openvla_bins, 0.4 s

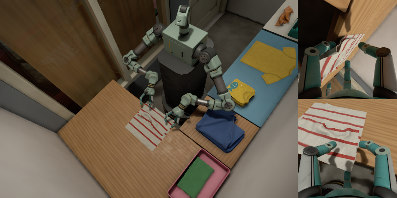R -19 46 1549, -24 95 20, -60 -31 74, 66, tips 0 -40 146, 36 21 147, -36 21 146. L 172 189 1442, -51 80 32, 32 52 -79, 65, tips 0 40 147, 36 -20 147, -35 -20 147. Base. Camera 2204, -16 -45 -88

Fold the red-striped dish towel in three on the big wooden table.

130 127 132 128 128 128 93 128 133 128 124 126 128 131 126 128 130 128 131 128 128 128 86 128 122 128 123 130 128 133 131 128 128 128 128
